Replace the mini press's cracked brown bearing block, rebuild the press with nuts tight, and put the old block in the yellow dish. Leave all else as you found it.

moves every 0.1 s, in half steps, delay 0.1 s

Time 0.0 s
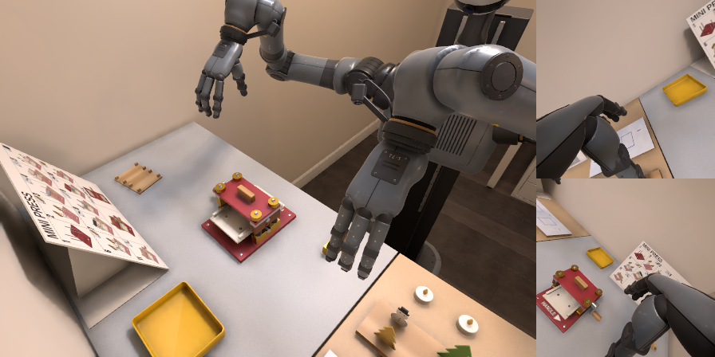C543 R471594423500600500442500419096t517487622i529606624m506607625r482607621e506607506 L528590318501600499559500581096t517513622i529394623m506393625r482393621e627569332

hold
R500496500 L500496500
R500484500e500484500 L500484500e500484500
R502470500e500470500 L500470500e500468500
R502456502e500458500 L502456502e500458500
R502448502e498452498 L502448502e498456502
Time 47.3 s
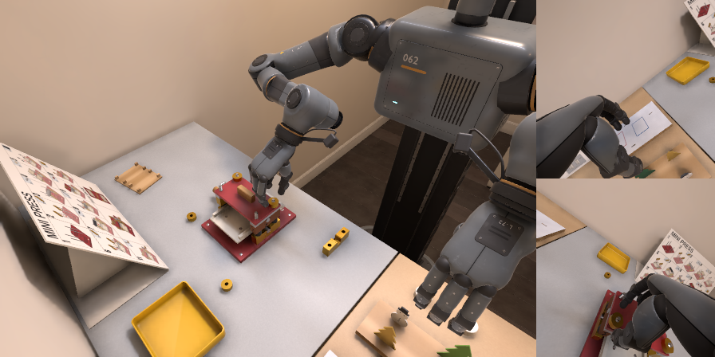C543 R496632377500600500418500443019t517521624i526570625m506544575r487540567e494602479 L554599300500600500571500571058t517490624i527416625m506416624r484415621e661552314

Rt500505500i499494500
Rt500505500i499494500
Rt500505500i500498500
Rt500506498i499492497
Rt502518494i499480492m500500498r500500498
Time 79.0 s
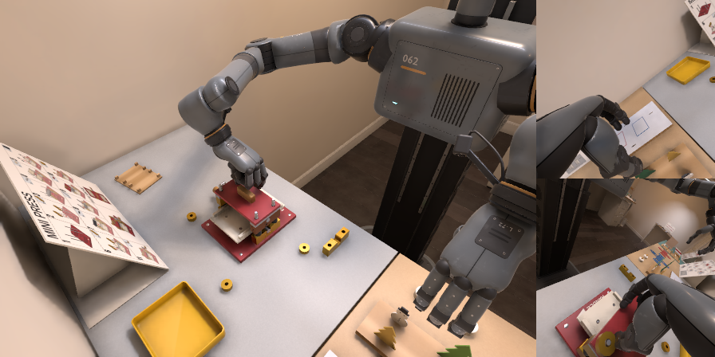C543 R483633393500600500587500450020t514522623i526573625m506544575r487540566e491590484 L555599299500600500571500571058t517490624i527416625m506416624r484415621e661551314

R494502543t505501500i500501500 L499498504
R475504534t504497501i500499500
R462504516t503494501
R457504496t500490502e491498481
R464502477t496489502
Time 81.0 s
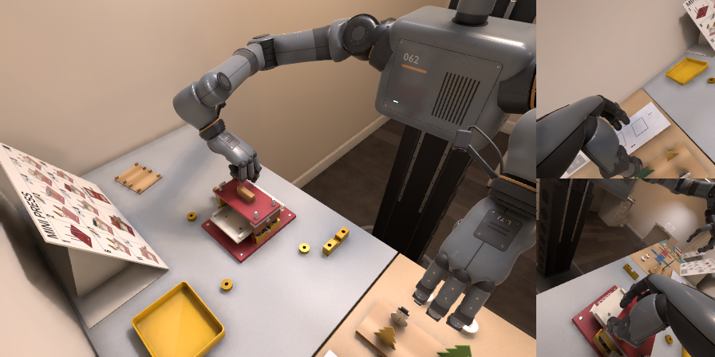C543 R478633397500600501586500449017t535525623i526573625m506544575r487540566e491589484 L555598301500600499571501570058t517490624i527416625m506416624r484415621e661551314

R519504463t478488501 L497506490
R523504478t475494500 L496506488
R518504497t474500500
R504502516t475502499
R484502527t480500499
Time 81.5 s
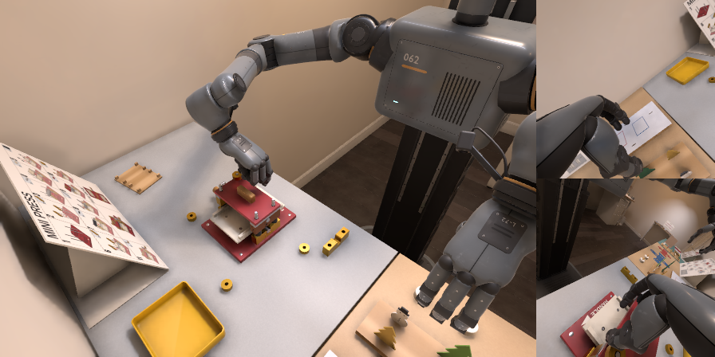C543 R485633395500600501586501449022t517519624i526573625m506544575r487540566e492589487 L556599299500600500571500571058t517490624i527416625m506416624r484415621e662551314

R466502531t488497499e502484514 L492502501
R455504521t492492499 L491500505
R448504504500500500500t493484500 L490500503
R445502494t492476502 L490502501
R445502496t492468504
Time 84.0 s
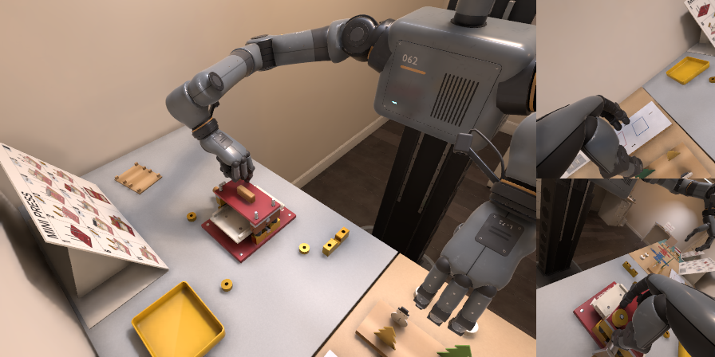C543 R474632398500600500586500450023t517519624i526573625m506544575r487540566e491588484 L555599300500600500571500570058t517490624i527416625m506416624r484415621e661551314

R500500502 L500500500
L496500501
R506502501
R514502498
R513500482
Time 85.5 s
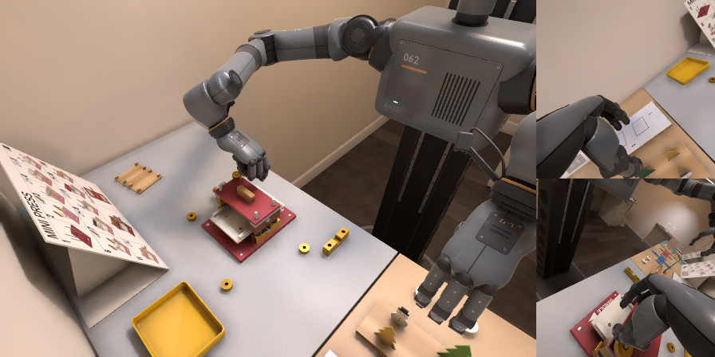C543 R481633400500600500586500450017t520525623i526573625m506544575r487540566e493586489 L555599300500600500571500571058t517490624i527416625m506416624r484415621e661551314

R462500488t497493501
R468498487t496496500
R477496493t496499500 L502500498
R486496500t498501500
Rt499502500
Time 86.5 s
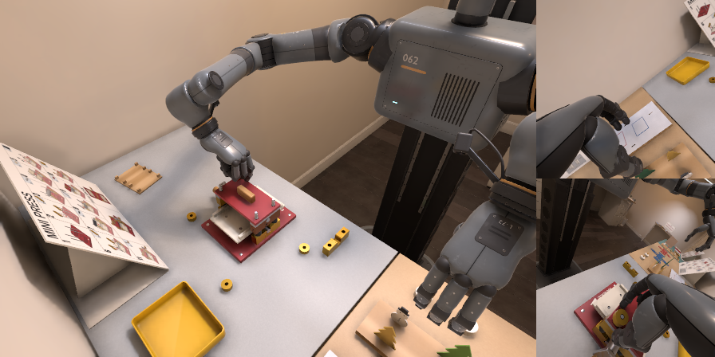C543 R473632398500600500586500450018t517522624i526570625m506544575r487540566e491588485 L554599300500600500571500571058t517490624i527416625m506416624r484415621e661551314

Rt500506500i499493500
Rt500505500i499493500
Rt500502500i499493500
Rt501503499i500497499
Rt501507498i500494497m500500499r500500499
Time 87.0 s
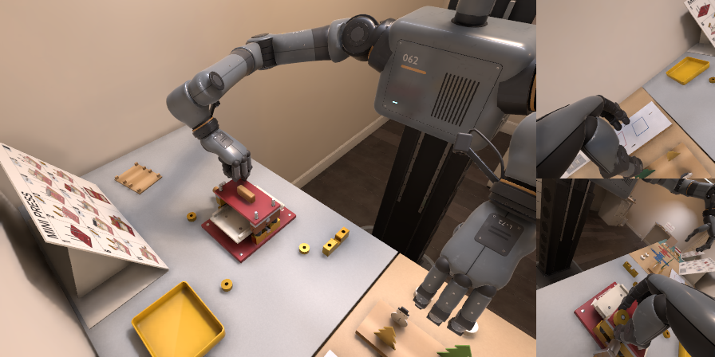C543 R474632398500600500586500450011t516526624i525562626m506544575r487540566e491588485 L554599300500600500571500571058t517490624i527416625m506416624r484415621e661551314

Rt501509498i499493497m500500497r500500497
hold
R500496500m500500497r500500497
R500490500m500500497r500500497
R500468500m500500497r500500497
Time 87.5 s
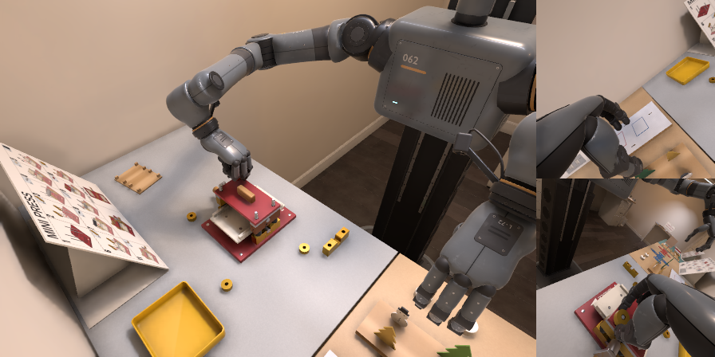C543 R474632398500600500586500449009t516527624i525562625m506544570r487540562e491588485 L554599300500600500571500571058t517490624i527416625m506416624r484415621e661551314

R498450498500502500500
R481452493500512500500i499492498m500500497r500501497
R461468484500524500500
R444488476500532500500
R433506474500536500500m500501498r500501499
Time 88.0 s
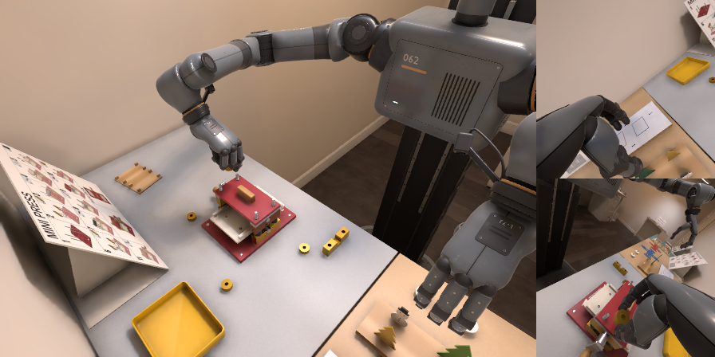C543 R466622395500600500578500437009t516527624i525562625m506544567r487541558e489585482 L555599300500600500571500571058t517490624i527416625m506416624r484415621e661551314

R431518472500538500500
R433522472500538502500
R435528471500538502500
R435534473498540502500
R438540475498540502500e497510478
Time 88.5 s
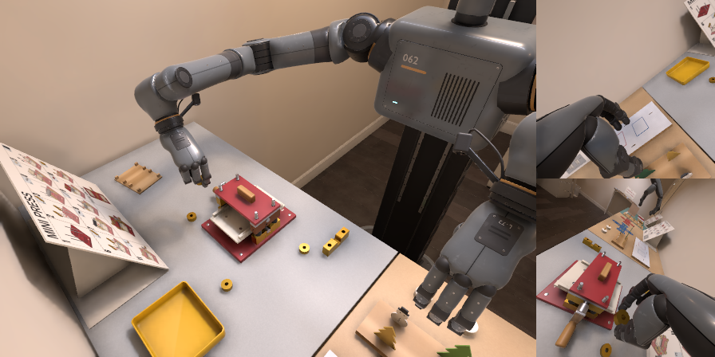C543 R448629387501600500550500413010t516527624i525562625m506545565r487542558e488589474 L554599300500600500571500571058t517490624i527416625m506416624r484415621e661551314

R442544476500538502500e496508476
R444548478500538502500
R448552477498538502500
R452558479498538502500
R455560482500538502500
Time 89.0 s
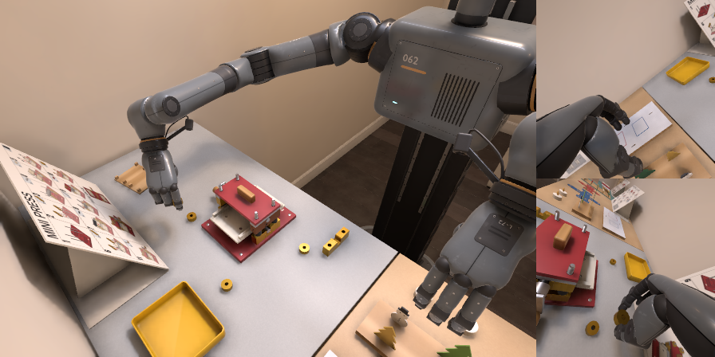C543 R433642381501600500517500401010t516527624i525562625m506545565r487542558e488593467 L554599300500600500571500571058t517490624i527416625m506416624r484415621e661551314

R461564484500538502500
R470562486498534502500
R483552492498522502500t503508499
R494540499
R500524500500502502500
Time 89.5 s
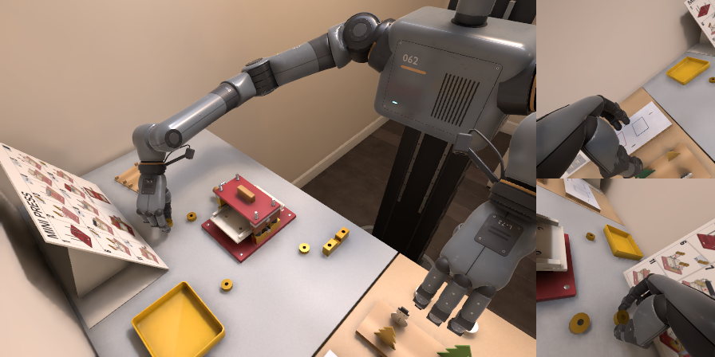C543 R426657379501600500492500400010t517527624i525562625m506545565r487542558e489598462 L554599300500600500571500571058t517490624i527416625m506416624r484415621e661551314

hold
hold
hold
Rt501506498i499495498
R500502502t501502500i500498500
Rt500499500i500501500
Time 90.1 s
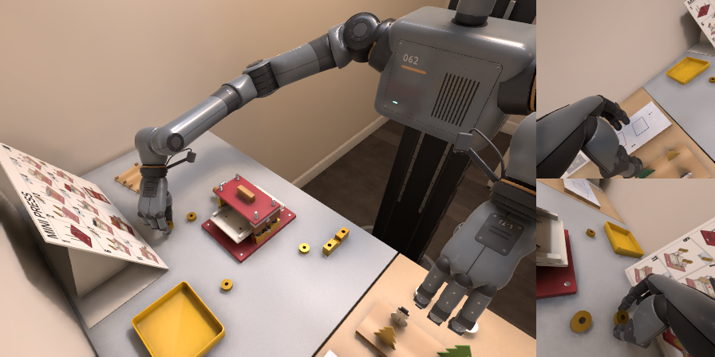C543 R426657379500600500492500400011t517526624i525562625m506545565r487542558e489599463 L555599300500600500571500571058t517490624i527416625m506416624r484415621e661551314

R500496500t500499500i500501500
R500480500t500499500i500502500
R502458500500502500500t500498500i500503500
R514444502500514502500t500495500i500506500m500500502r500499501
R531442503500524500500t500492500i501510500m500499505r500499505e498476555
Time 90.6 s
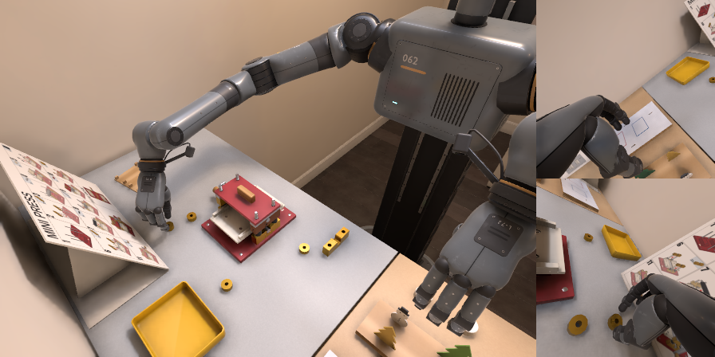C543 R427650379500600500488500401016t516523624i525566625m506545566r487542558e489596467 L554599300500600500571500571058t517490624i527416625m506416624r484415621e661551314

R545444505498532500500t501495500m500499507r500499505
R553446506498534500500t500498499r500499506
R559448505498534498500m500500504r500499504
R561450505500536498500m500500503
R565456504500536498500r500500502
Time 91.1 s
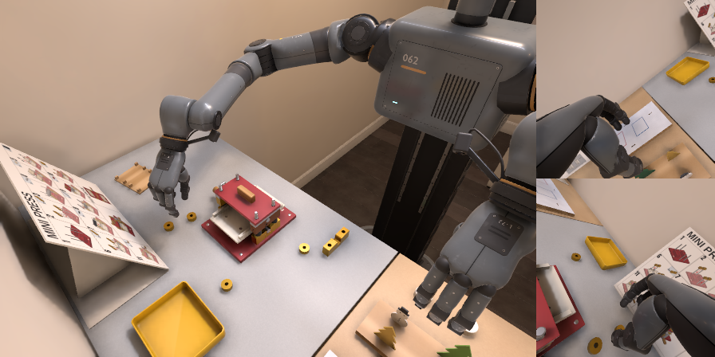C543 R441636380500600500458500409024t517519623i526574625m506544574r487540566e491590483 L554599300500600500571500571058t517490624i527416625m506416624r484415621e661551314

R565458504498536500500r500500501
R568460506500536500500
R570462508500536498500
R570466506500536498500
R572474507500534498500
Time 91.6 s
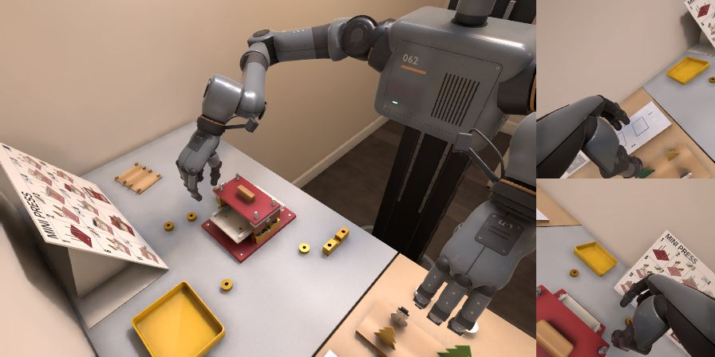C543 R460625382500600500430500428024t517519623i526574625m506544575r487540567e493587489 L554599300500600500571500571058t517490624i527416625m506416624r484415621e661551314

R576480507500534498500
R574490507500534498500e496506488
R565504504500530498500
R551512504500526500500
R529510502
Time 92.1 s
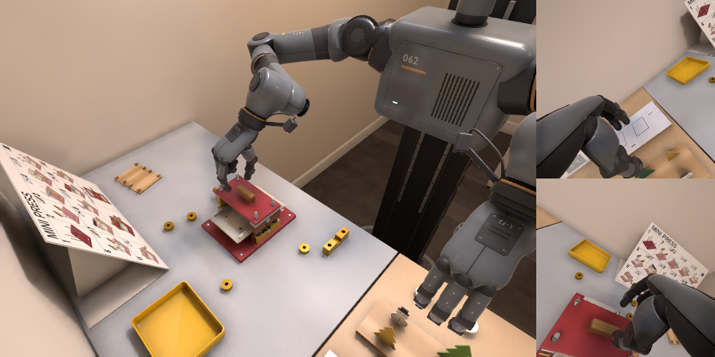C543 R478624384500600499412499452024t517519623i526574625m506544575r487540567e492590487 L554599300500600500571500571058t517490624i527416625m506416624r484415621e661552314

R510504500
R502502500502500498500
hold
R500500500500500500500
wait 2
R500516500t500503500i500496500
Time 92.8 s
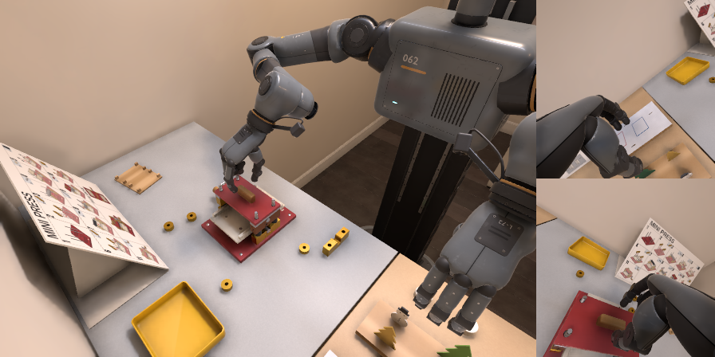C543 R479625384500600500412500453024t517519623i526574625m506544575r487540567e492591486 L554599300500600500571500571058t517490624i527416625m506416624r484415621e661552314

R500532500t500505500i499494500
R500538502i499494500
R500532502t500504500i499494500
R500520500t500503500i499494500
Rt500504500i499494500
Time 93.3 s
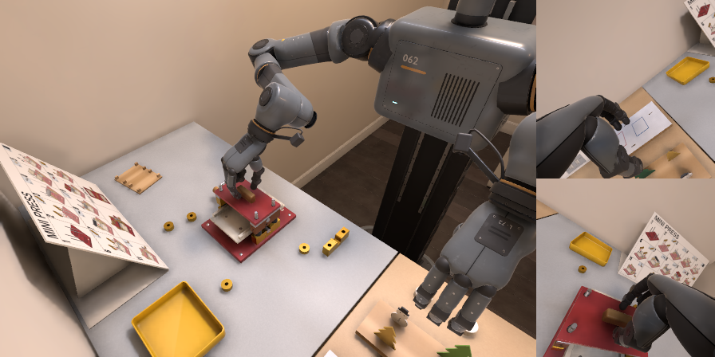C543 R479632384500600500412500453015t517524623i525566625m506544575r487540567e494594487 L554599300500600500571500571058t517490624i527416625m506416624r484415621e661552314

Rt500504500i499493499
Rt500504500i499493499
Rt500504500i499494500
Rt500504500i500501500
Rt500504500
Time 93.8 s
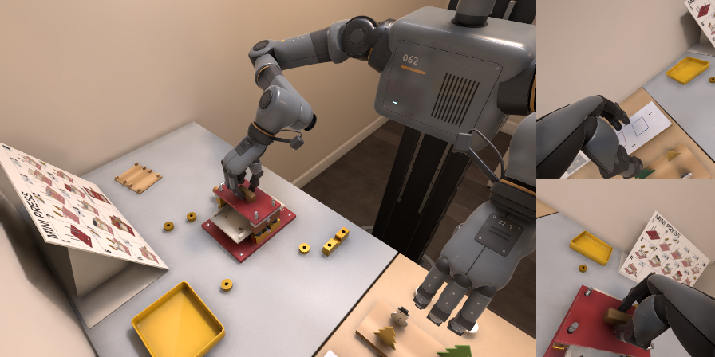C543 R479632384500600500412500453006t517529624i525559626m506544575r487540567e494594487 L554599300500600500571500571058t517490624i527416625m506416624r484415621e661552314

Rt500504499i499493498
Rt501513496i498483494m500500497r500500498
R500500500t502513496i499483494r500500497
Rt502512497i499486495m500500497r500500497
Rm500500497r500500497
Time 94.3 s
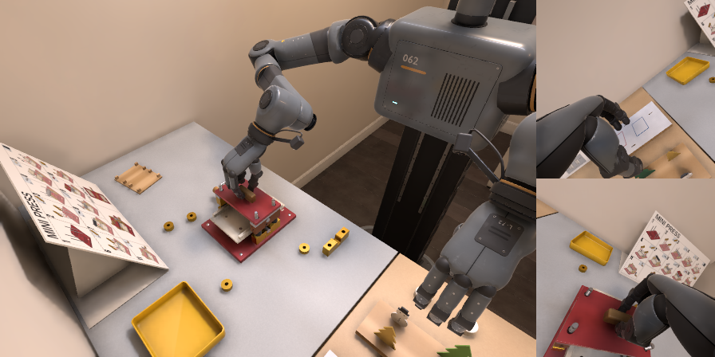C543 R479632384500600500411500453003t516531623i524557625m506544572r487540564e494594487 L554599300500600500571500571058t517490624i527416625m506416624r484415621e661552314

Rt502512496m500500497r500500497
Rm500500497r500500497
hold
R500496502m500500497r500500497
R500484502
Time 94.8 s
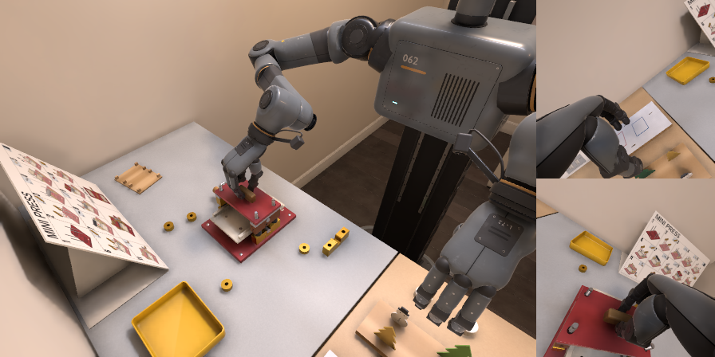C543 R479632384500600500411500453003t516531623i524558625m506544567r487540560e494594487 L554599300500600500571500571058t517490624i527416625m506416624r484415621e661552314

R502466500t502513496i499485494m500500497r500501498
R502452500t503515495i499482492
R500448502t503518494i498480491m500501498r500501499
R503446495t503520493i498478490r500501499
R508440483500498500500t504523492i498476488r500501499e484480474
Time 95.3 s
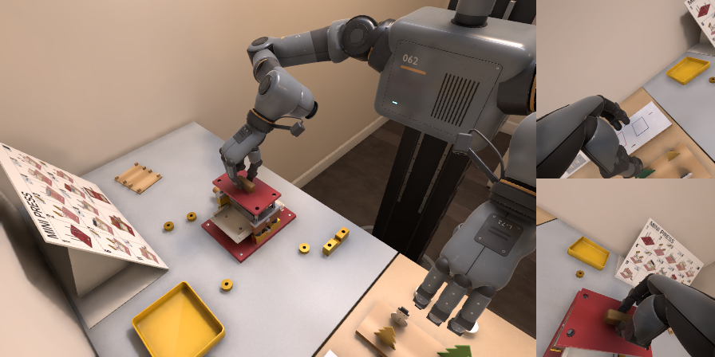C543 R479621384500600500412500453002t514532623i524556625m506545564r487542557e492591485 L554599300500600500571500571058t517490624i527416625m506416624r484415621e661552314

R517442463t506524491i498475487r500501499
R527452439500496500500
R536470418
R541488409500496500500
R543508409498494500500
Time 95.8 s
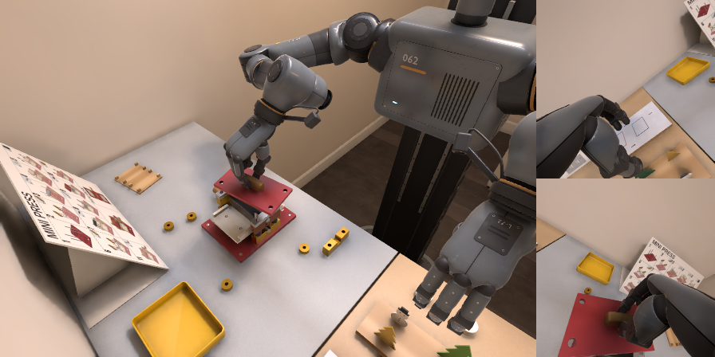C543 R487612367500600500413500451002t514532623i524556625m506545564r486543556e487592463 L554599300500600500571500571058t517490624i527416625m506416624r484415621e661551314

R542526413498494500500
R537540420498496500500
R534554428498496500500
R529568437498496500500t508523491e517522451
R526580446498494500500e517524465
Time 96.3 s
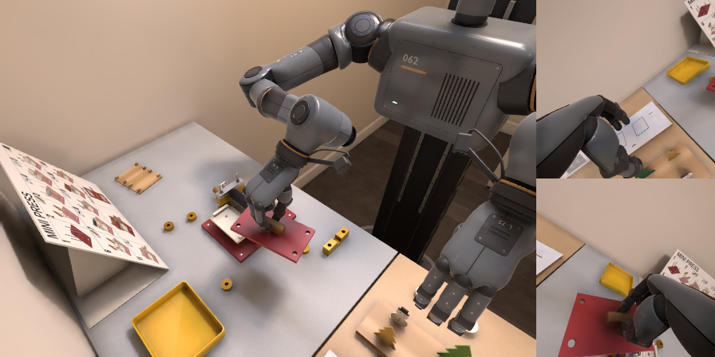C543 R496624345500600500415500447002t514532623i524556625m506545564r486543556e490597443 L554599300500600500571500571058t517490624i527416625m506416624r484415621e661551314

R520588457498494500500e519530477
R514594470498496500500e520534487
R509592482498496500500e518532497
R505586493498496500500e515530506
R502572498e511524508
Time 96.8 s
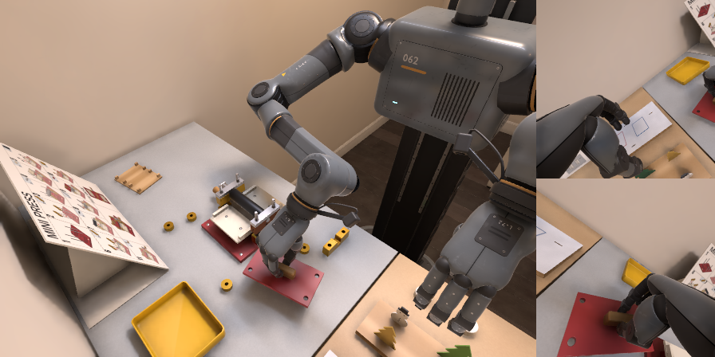C543 R500648337499600500417499444002t514532623i524556625m506545564r486543556e495605439 L554599300500600500571500571058t517490624i527416625m506416624r484415621e661551314

R500550502498498498500t509523491i498475487
R500526502
hold
R500502502
hold
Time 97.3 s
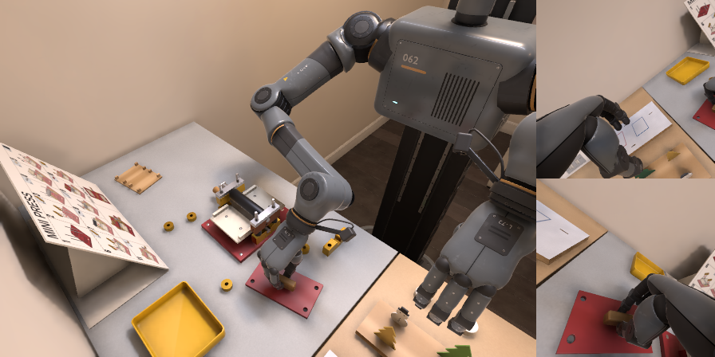C543 R500655337500600498418499443002t515532623i524556625m506545564r486543556e496608440 L554599300500600500571500571058t517490624i527416625m506416624r484415621e661551314

hold
Rt504512497i499487495
Rt499500500i500499500
R500500500t500499500i500501500
R500496500t500499500i500501500
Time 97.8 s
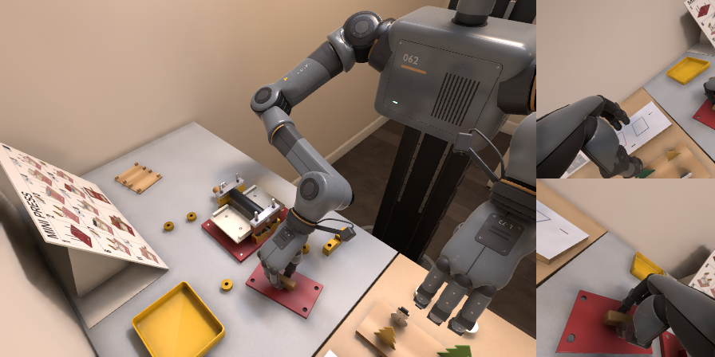C543 R500655337500600499418499443005t514530623i524558625m506545564r486543556e496608440 L555599300500600500571500571058t517490624i527416625m506416624r484415621e661551314

R500474500t501499500i500502500
R498452502t501498500i500502500
R498452510t502492500i501510500m500499504r500499504
R495464521t501487500i501515499m500499507r500498506
R494470525t501484501i502518500m500499507r500498507
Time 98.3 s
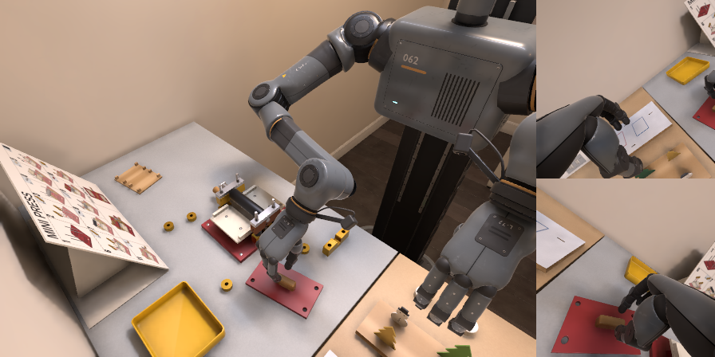C543 R499646339500600498418499443017t516522623i525567625m506544568r487541560e494605442 L555599300500600500571500571058t517490624i527416625m506416624r484415621e661551314

R492474527502498500500t501483500i502518500m500500506r500499505
R491476534t501482500i502518500m500500504r500500504
R488476544502498500500t501482500i502517500m500500503e484482543
R487474550t500482499i501517500r500500502e483480549
R487476550500498500500t500487498i501514498
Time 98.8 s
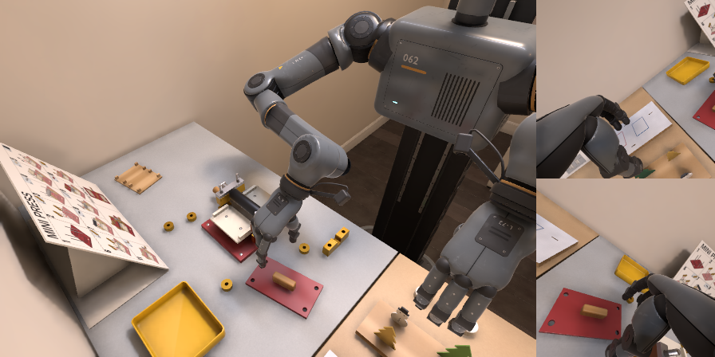C543 R497639350500600499419500441060t517494624i528597625m506543574r487540566e491601452 L554599300500600500571500570058t517490624i527416625m506416624r484415621e661551314

R485478551
R485480551502498500500
R485482551502498500500
R487482550502496500500
R489484546
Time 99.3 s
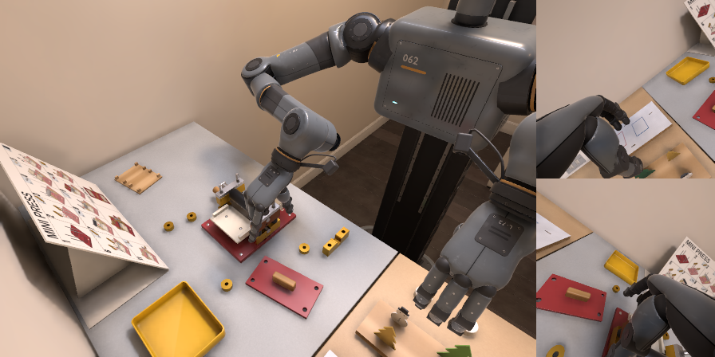C543 R493633364500600500420500439069t517487622i529601625m506543575r487540567e489597467 L554599300500600500571500571058t517490624i527416625m506416624r484415621e661551314

R488486540
R489488536
R491490534e500472538
R495492521500498500500e500478526
hold
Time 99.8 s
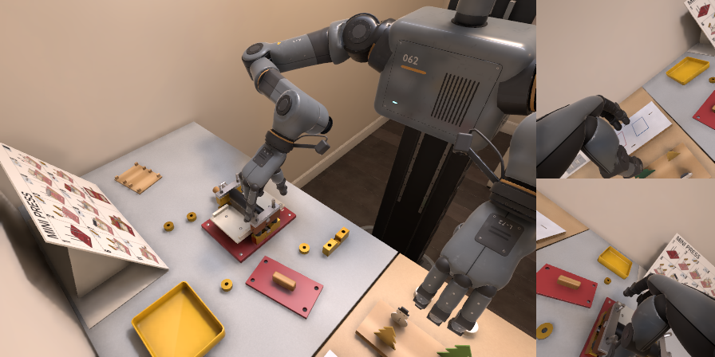C543 R491630373500600500421500439069t517487622i529601625m506543575r487540567e489591477 L554599300500600500571500571058t517490624i527416625m506416624r484415621e661551314

hold
hold
hold
R500520500
R500538500
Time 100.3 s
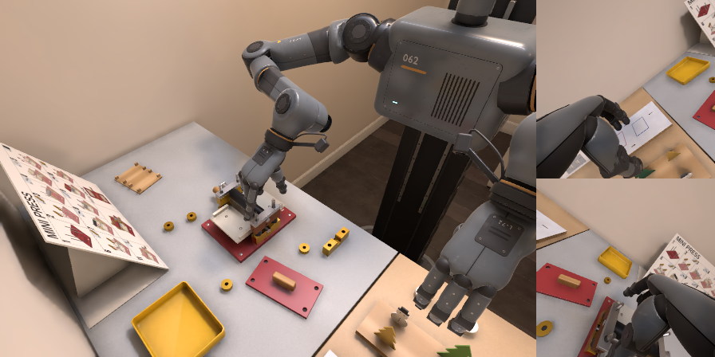C543 R491632373500600500421500438069t517487622i529601625m506543575r487540567e490592477 L554599300500600500571500571058t517490624i527416625m506416624r484415621e661551314

R500540500
R500534500
R502520500
R502506500
R500500502
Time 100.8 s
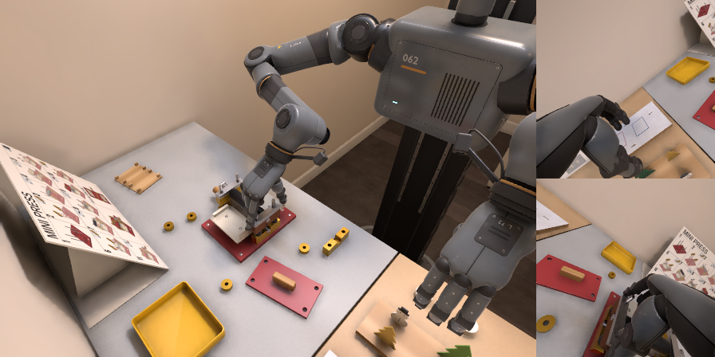C543 R491639373500600500421500438069t517487622i529601625m506543575r487540567e491595477 L554599300500600500571500571058t517490624i527416625m506416624r484415621e661551314

hold
Rt500503501i500499500
Rt500508502i499494500
Rt500511502i499491500
Rt500512501i500504499
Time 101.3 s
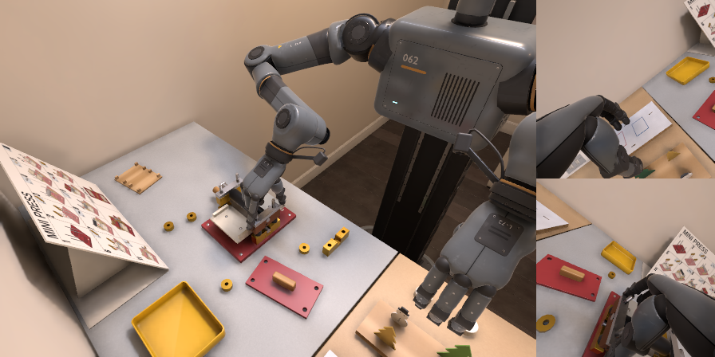C543 R491639373500600500421500438059t517494624i528595626m506543575r487540567e491595478 L554599300500600500571500571058t517490624i527416625m506416624r484415621e661551314

Rt500512500
Rt500501500i500496500
Rt500512502i498479502m500500498r500500498
Rt501524501i498469500m500500497r500500497
R500494500t502532500i498470499m500500497r500500497
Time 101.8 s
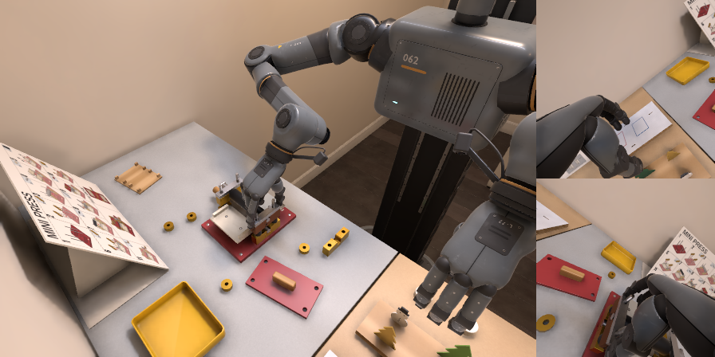C543 R491639373500600500421500438053t516500624i528594626m506543573r487540565e491595478 L554599300500600500571500571058t517490624i527416625m506416624r484415621e661551314

R500466500i498472499m500500497r500500497
R500436500i498472499m500500497r500500497
R500434500m500500497r500500497
R498450500i498471499m500500497r500500497
R483464492500490500500
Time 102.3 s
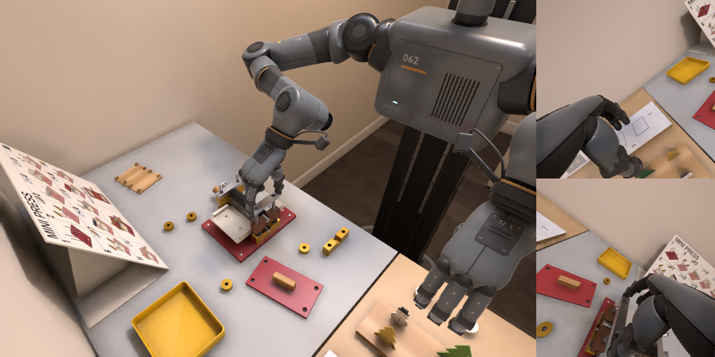C543 R491627373500600500421500438052t514501624i528594626m506544568r487540560e489591477 L554599300500600500571500571058t517490624i527416625m506416624r484415621e661551314

R467474485500478500500t506531499m500500497r500501497
R454488477500472500500
R443502470500468500500
R439516469500466500500m500501498r500501499e495488497
R441524468500466500500
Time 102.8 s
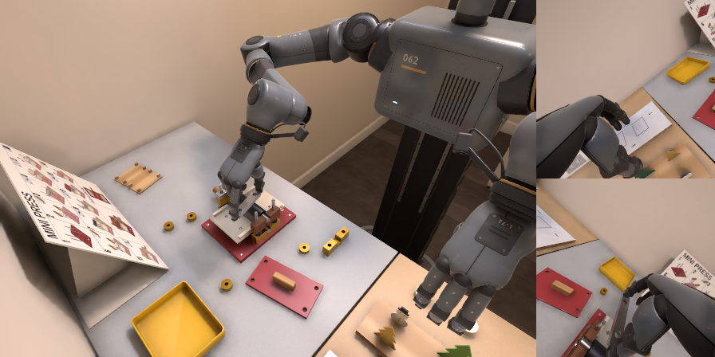C543 R478625366500600500440500420052t515501624i528594626m506544565r487542557e488586476 L554599300500600500571500571058t517490624i527416625m506416624r484415621e661552314

R443530470500466500500
R447536472498464500500
R449542473498464502500
R452548475500466502500
R454550477500466500500
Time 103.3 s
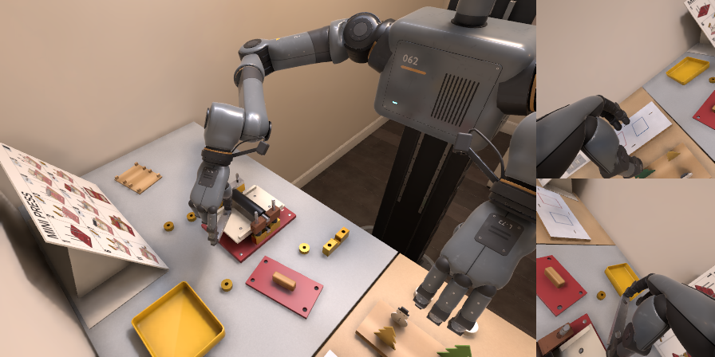C543 R463635358500600500469500405052t515501624i528594626m506545564r487542557e487588470 L554599300500600500571500571058t517490624i527416625m506416624r484415621e661552314

R458554478500466500500
R463558481500466500500
R467558483498466502500
R474558488498468502500
R478556491500470502500
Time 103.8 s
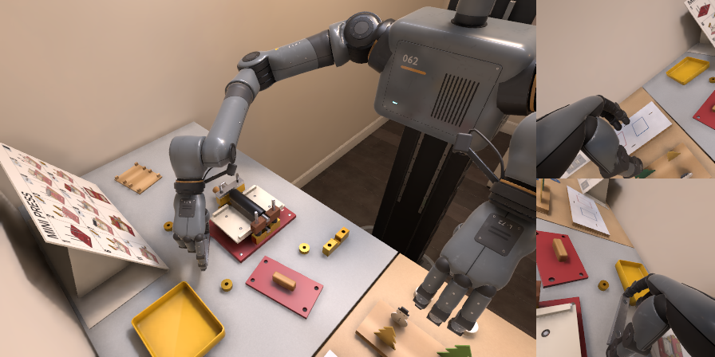C543 R454651353500600499500499400052t515501624i528594626m506545564r487542557e487593459 L554599300500600500571500571058t517490624i527416625m506416624r484415621e661552314

R487546494500482500500
R498532498500494500500
R500516502
R500504502
Rt505530500r500501500
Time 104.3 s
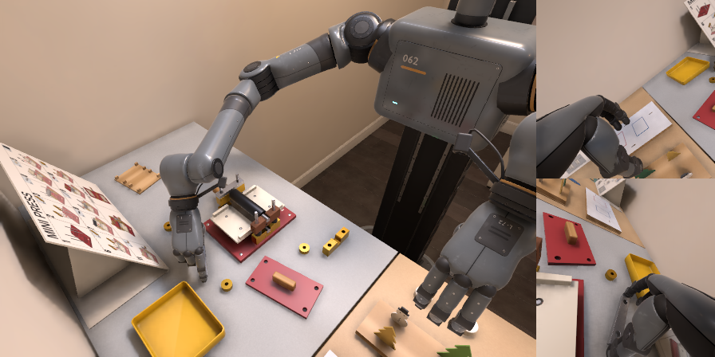C543 R452658352500600499508499400052t515501624i528594626m506545564r487542557e488596454 L555599300500600500571500571058t517490624i527416625m506416624r484415621e661552314

hold
Rt504523500i498478500
Rt501508501i499493501
R500500502t499500500i500501500r500499500
Rt500499500i500501500
R500496500t500498500i500501500
R500478500t500498500i500502500
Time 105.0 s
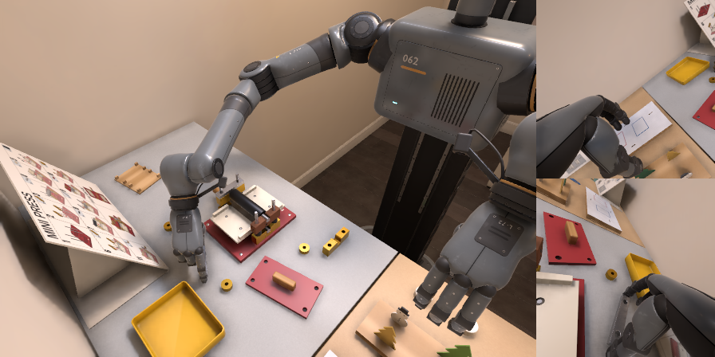C543 R452658352500600499508499400056t515498624i528597625m506545564r487542557e488596454 L554599300500600500571500571058t517490624i527416625m506416624r484415621e661552314

R500456500500502500500t500494499i500505499m500500502r500500501
R503440508500514500500t501491498i501507499m500499506r500499505
R507432519500526500500m500499507r500499505
R511432533500532500500t501495498i500503499m500499507r500499505
R514436540500534500500t501497499m500500505r500499505e498464565
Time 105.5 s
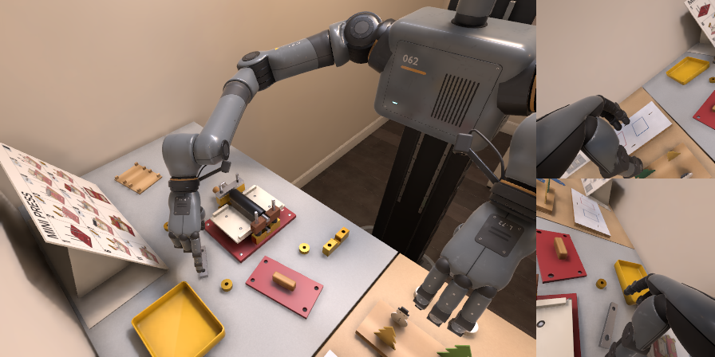C543 R453642356500600500492500400068t516489622i529604624m506543571r487541562e486590463 L554599300500600500571500571058t517490624i527416625m506416624r484415621e661552314

R517442546500536500500i500501500r500499504e499460563
R518446550500536500500m500501502r500500503
R520452554500534498500
R521454558500534498500
R521458562500534498500
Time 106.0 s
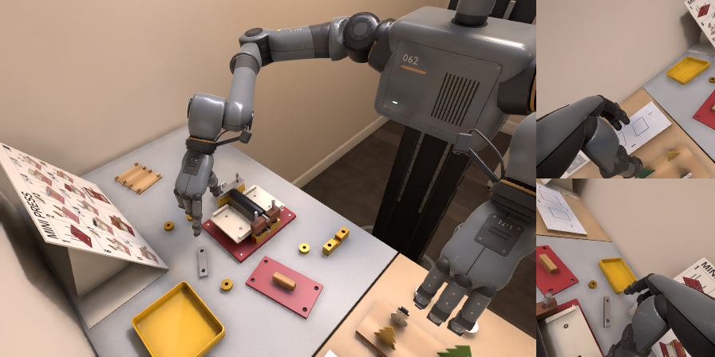C543 R458628370500600500460500408071t517487622i529605624m506544575r487540566e488580481 L554599300500600500571500570058t517490624i527416625m506416624r484415621e661551314

R522464563500534500500
R524476567500534500500
R525490569500536498500
R524508567500534498500
R521524562500532498500
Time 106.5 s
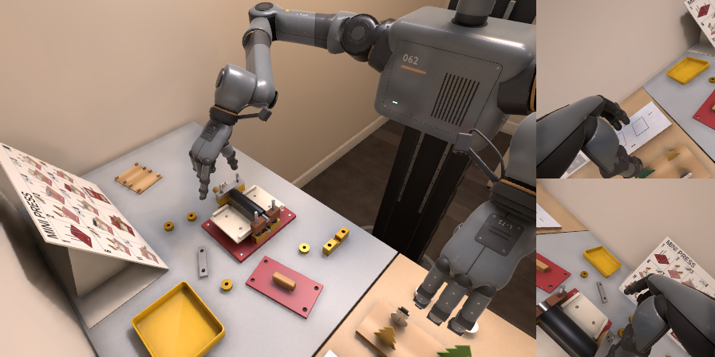C543 R465624388499600499433499426071t517487622i529605624m506544575r487540566e495568497 L554599300500600500571500570058t517490624i527416625m506416624r484415621e661551314

R517534548502528498500
R511536531502524500500
R504524516500514500500
hold
hold
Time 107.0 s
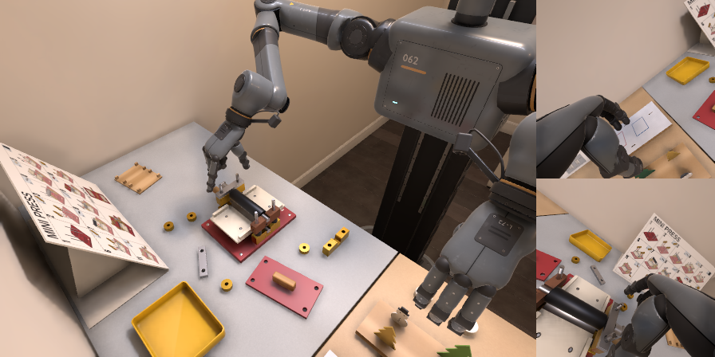C543 R468630396500600500421500439071t517487622i529605624m506544575r487540566e498565501 L554599300500600500571500571058t517490624i527416625m506416624r484415621e661551314

hold
hold
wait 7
R502518500
R502536500
R502542500
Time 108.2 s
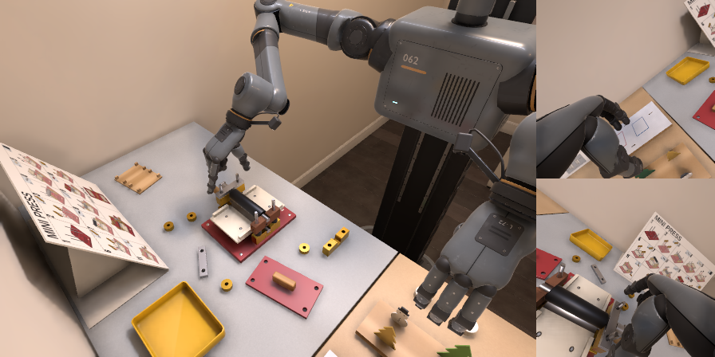C543 R468634396500600500421500439071t517487622i529605624m506544575r487540566e498568500 L555599300500600500571500571058t517490624i527416625m506416624r484415621e661551314

R500534500
R500520502
hold
hold
hold
